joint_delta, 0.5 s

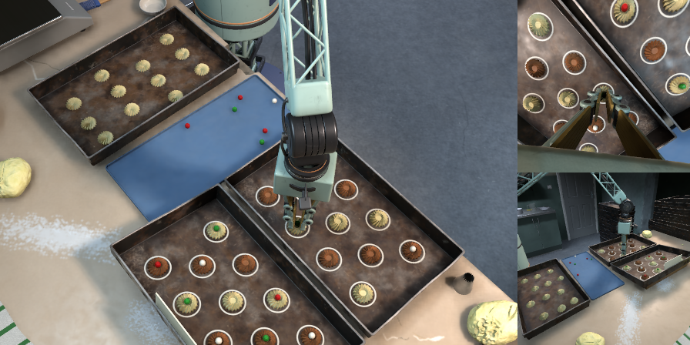R joints 63 56 83 0 41 19, 434 -810 912, 0 0 -100, -99 -13 0, 13. Torso joints 222. Base. Camera 534 -1454 2111, -16 52 -84, 95 31 1

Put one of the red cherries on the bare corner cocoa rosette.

R502490507500503496507 B500500500
